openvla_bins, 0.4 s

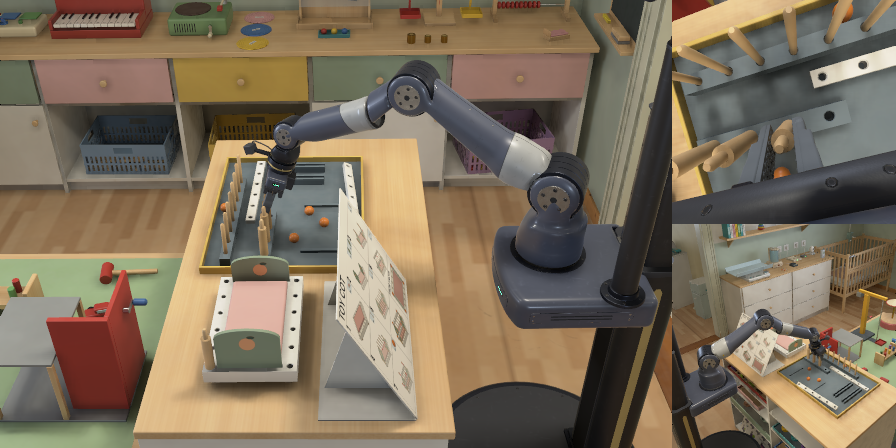R -175 -43 1971, -32 77 55, 2 -58 82, 20. Base. Camera 1196, -2 -81 -58

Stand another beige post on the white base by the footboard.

127 114 118 128 128 128 0 128 128 128
